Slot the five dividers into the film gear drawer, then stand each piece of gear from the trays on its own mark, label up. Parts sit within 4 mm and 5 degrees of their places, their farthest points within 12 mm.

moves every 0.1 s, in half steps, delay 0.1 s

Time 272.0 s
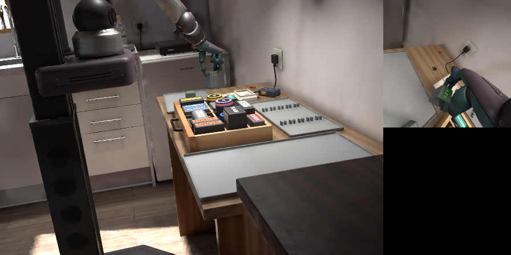C518 R515570649499600500588501547035t515522624i523572626m506572625r490542556l478542551e448448604

R528482419498598499500e520482477
R528482419499598498500e520490484
R528484419499598498500e521498492
R528484419500598500500
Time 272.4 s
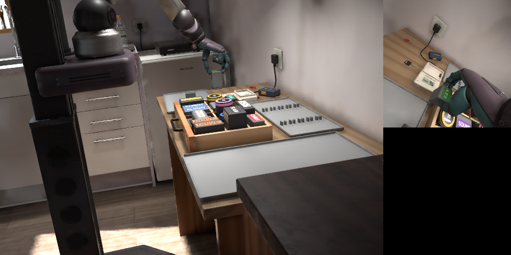C518 R520568637500600500600500497035t515522624i523572626m506572625r490542556l478542551e451446601

R529486421498598501500
R529488421498598501500
R529492421498598501500
R528494419500598500500
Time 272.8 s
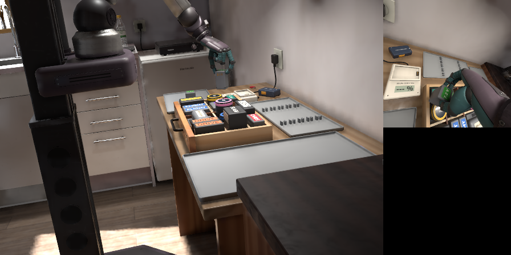C518 R525566625500600500585500447035t515522624i523572626m506572625r490542556l478542551e455447601

R528496419500598500500
R529500421500596500500
R527508423500594500500
R525520430500586500500
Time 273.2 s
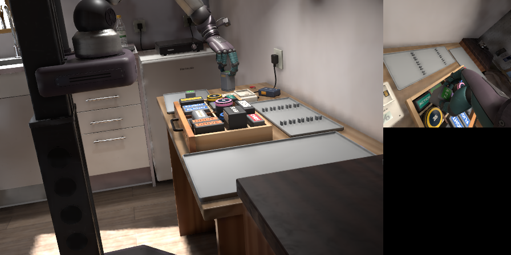C518 R529567613500600500548500412035t515522624i523572626m506572625r490542556l478542551e462451602

R520530440500572500500
R514536456500552500500
R509534472500532500500
R504524484
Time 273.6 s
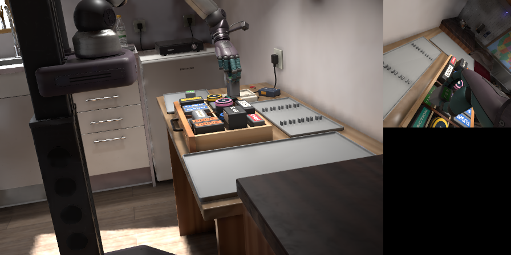C518 R532572606500600500517500401035t515522624i523572626m506572625r490542556l478542551e469458603

hold
R499504496
hold
hold
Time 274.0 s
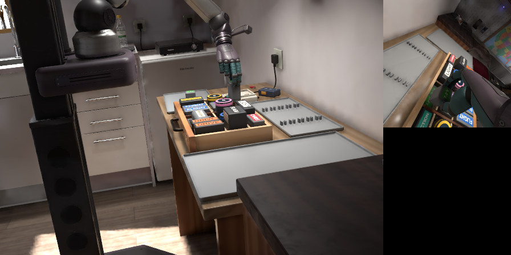C518 R532574605500600500514500401035t515522624i523572626m506572625r490542556l478542551e470459604

hold
R499512502499500498500
R499528504499500496500
R497548505498500494500e510536518
R499558502
